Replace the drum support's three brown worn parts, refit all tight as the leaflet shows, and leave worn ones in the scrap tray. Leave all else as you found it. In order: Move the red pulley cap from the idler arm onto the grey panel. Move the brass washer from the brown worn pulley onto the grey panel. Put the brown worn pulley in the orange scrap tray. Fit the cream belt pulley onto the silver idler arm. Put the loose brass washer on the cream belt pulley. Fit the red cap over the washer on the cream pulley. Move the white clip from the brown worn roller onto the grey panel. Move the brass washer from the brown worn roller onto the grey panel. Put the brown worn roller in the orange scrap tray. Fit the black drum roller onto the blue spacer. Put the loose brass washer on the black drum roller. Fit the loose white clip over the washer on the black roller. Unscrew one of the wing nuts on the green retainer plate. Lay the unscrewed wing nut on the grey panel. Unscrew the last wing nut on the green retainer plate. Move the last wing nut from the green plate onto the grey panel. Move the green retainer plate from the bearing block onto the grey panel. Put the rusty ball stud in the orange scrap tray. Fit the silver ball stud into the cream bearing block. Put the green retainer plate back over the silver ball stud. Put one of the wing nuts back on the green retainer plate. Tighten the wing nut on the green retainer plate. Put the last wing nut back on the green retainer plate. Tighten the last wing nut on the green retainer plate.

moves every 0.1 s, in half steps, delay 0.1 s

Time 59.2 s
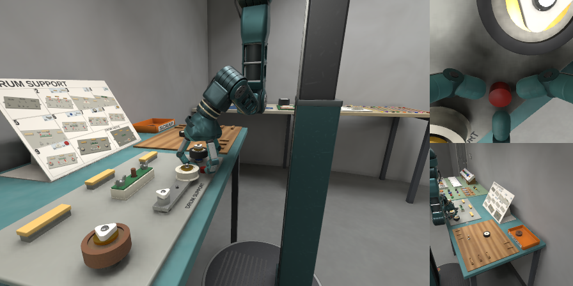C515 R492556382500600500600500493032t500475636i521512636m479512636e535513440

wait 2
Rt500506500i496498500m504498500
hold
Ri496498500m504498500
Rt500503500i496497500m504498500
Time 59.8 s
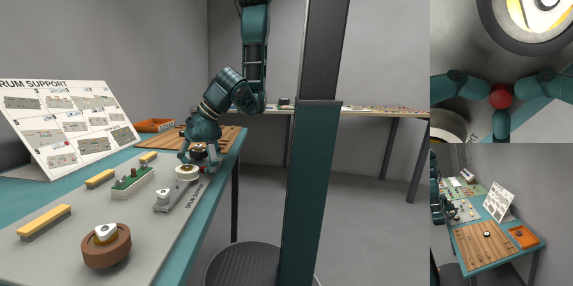C515 R492556382500600500600500493024t500480636i518511636m482510636e535513440

Rt500503500i496497500m504498500
Rt500503500i496497500m504498500
Rt500503498i495497497m505497497
Rt500512491i483490485m517490486
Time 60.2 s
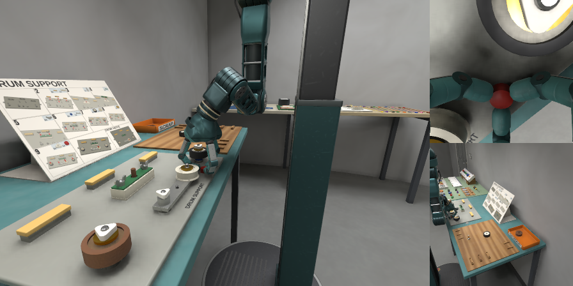C515 R492556382500600500600500493018t500483637i515509637m485509637e535513440

Rt500520483i474485472m526485473
Rt500522482i472484470m528484470
R500490500t500521482
R500474500
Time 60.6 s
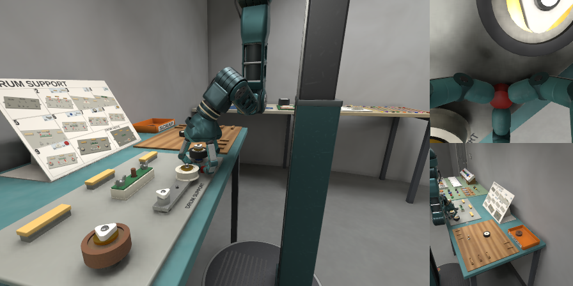C515 R492556382500600500600500493016t500484635i514508635m486508636e535513440

R498450499
R496424493
R483426473
R464456441
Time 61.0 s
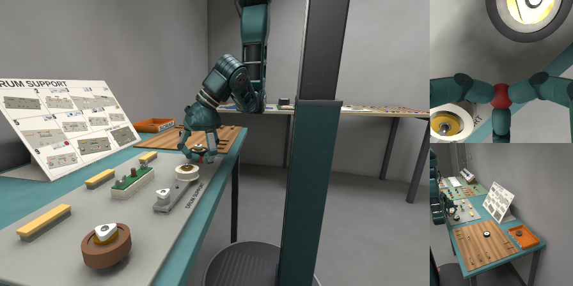C515 R491544381500600499600500493016t500484635i514508636m486508636e532514433

R455484427
R461496436
R476498461
R490500484
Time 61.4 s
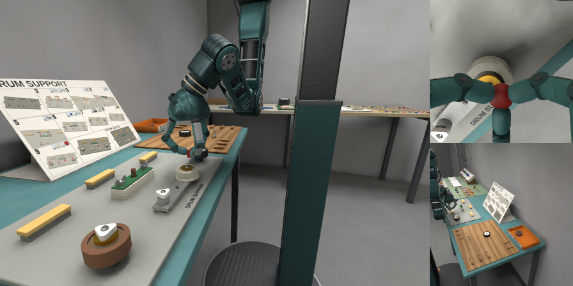C515 R483541368501600500600499493016t500484635i514508636m486508636e526513419

hold
hold
hold
R500510500498500500500
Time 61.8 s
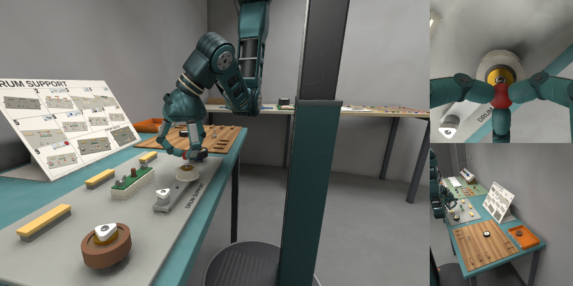C515 R483541367500600500600500493016t500484635i514508636m486508636e525513419

R498520500497500503500
R499520502497500503500
R500514502
R500512500
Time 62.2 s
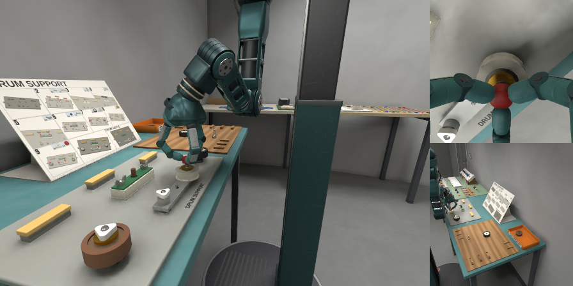C515 R482544367499600498600501493016t500484635i514508636m486508636e527513422

R500512500
R500510500
R500504500
hold
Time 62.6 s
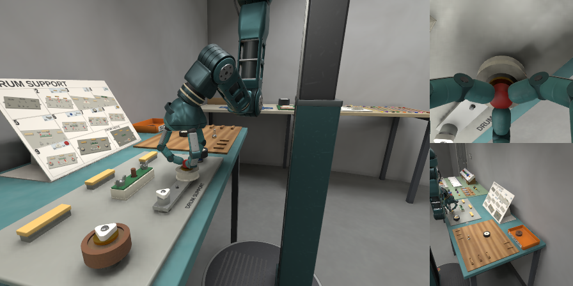C515 R482546367499600498600501493016t500484635i514508636m486508636e527513422

hold
R500506500
R500514500
R500518500i473484471m528484469
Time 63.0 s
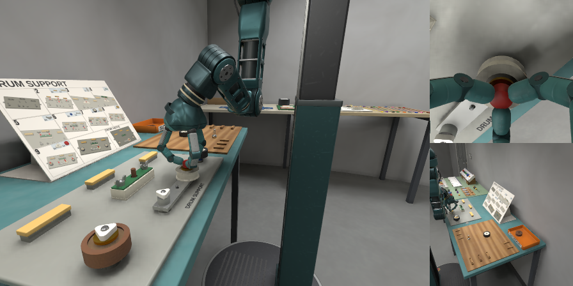C515 R482546367499600498600501493016t500484635i514508635m486508636e527513422

R500524500
R500530500
R500534500m528484471
hold
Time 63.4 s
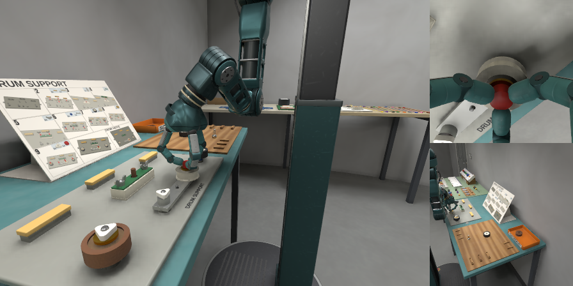C515 R482547367498600497600502493017t500483634i514508634m485508634e527513423

hold
R500520500
R500508500
R500498500
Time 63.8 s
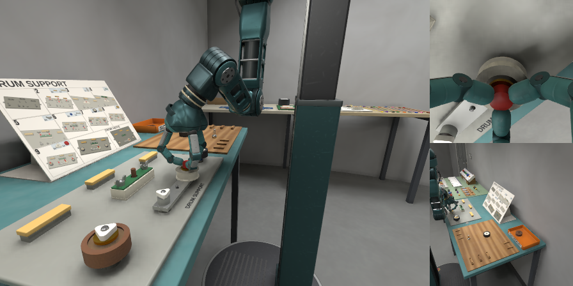C515 R483547367498600497600502493017t500483634i514508634m485508634e527513423

R500492500
R500492500
hold
hold
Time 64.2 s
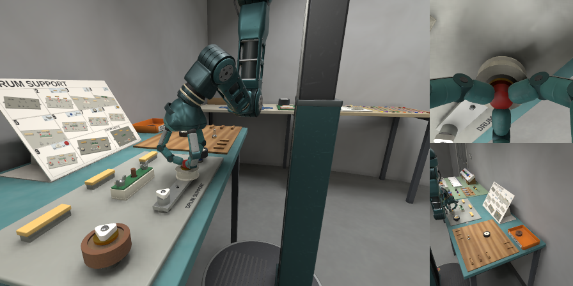C515 R483546367499600498600501493016t500484634i514508635m486508635e527513422

hold
Rt500516487i477487479m523487479
R500500500t500506496i491495494m509495494
Rt500499500i500500501m500500501
Ri501500500m499500500
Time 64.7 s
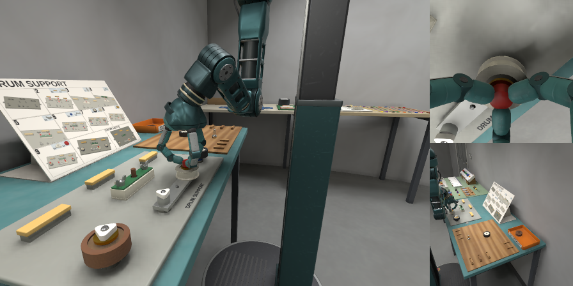C515 R482546367499600498600501493016t500483635i514508635m486508636e527513422

Rt500498500i502501500m498501500
R500496500t500497500i502501499m498501499
R500484500t500494500i505503499m495503499
R500472498500498500500t500495501i505503500m495503500
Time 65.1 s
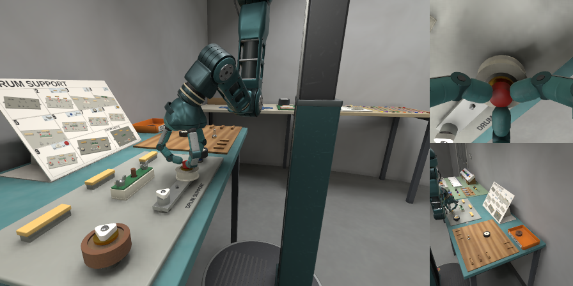C515 R483545367499600498600501493022t500480635i516510636m484509636e527513422

R497472486500488500500m496502501
R493478473500476500500i502501501
R490486461502468500500t500499501
R489494455502464500500
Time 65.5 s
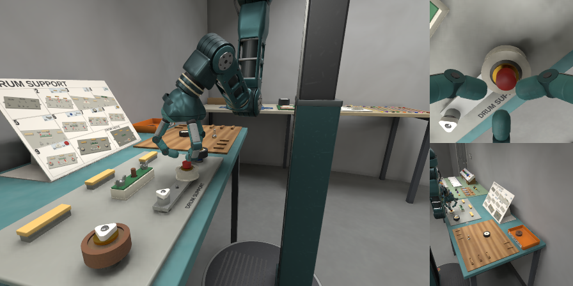C515 R482540363499600498600501505031t500476636i521512636m479512636e525512417

R488498453500462500500
R489502455500462500500
R489504455500462500500
R489506455500462500500
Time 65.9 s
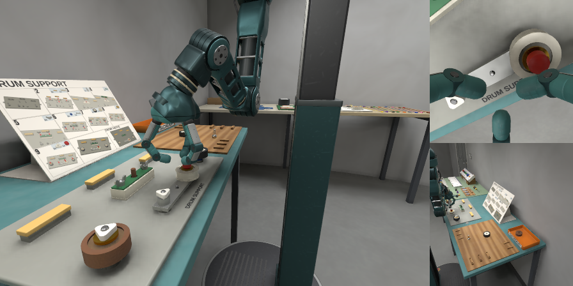C515 R479540354500600499595501531032t500475637i521512636m479512636e522511412

R488506453500462500500
R487506456500462500500
R487506456500464500500
R490506459500466500500
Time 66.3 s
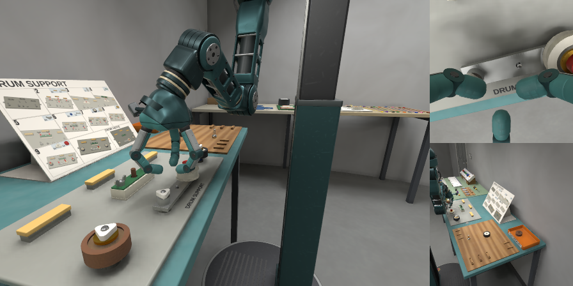C515 R477541344500600500583500556032t500475637i521512636m479512636e519509407

R492504467500474500500
R495504479498482500500
R497502488498490500500
hold
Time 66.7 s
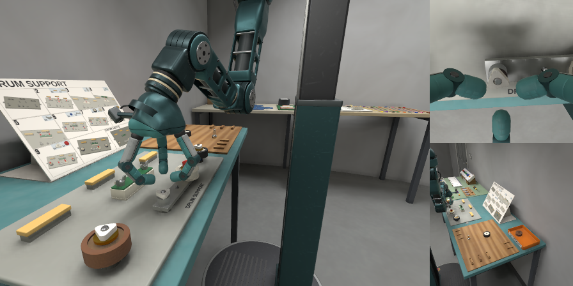C515 R475542338500600500572500569032t500475637i521512636m479512636e517508405

hold
R500500502
hold
hold
R500516500500498500500
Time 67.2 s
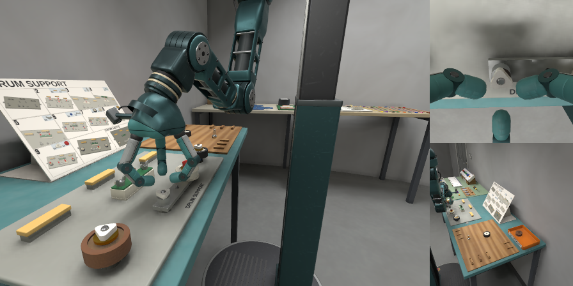C515 R475542338500600500572500570032t500475637i521512636m479512636e517508405

R500532502500496500500
R500532502
R500520500
R500514500
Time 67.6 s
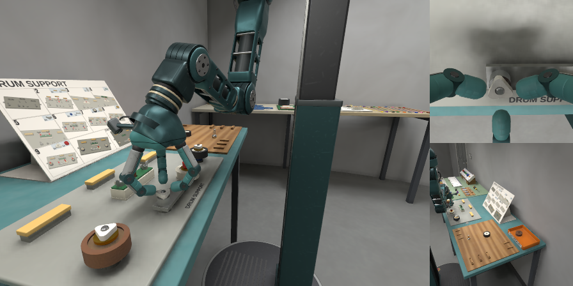C515 R475547338500600500571500571032t500475637i521512636m479512636e518509406

R500516500
hold
R500504500
hold
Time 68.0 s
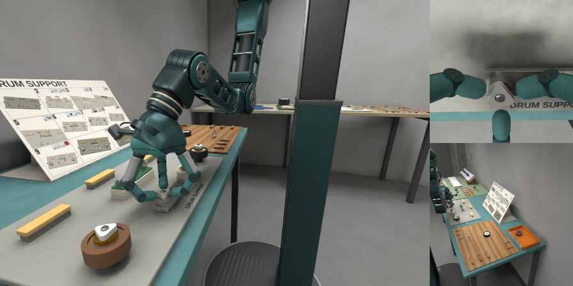C515 R475549338500600500571500571032t500475637i521512636m479512636e518509407

hold
Rt500506500i496498500m504498500
hold
Ri496498500m504498500
Rt500504500i496498500m504498500
Rt500503500i496498500m504498500
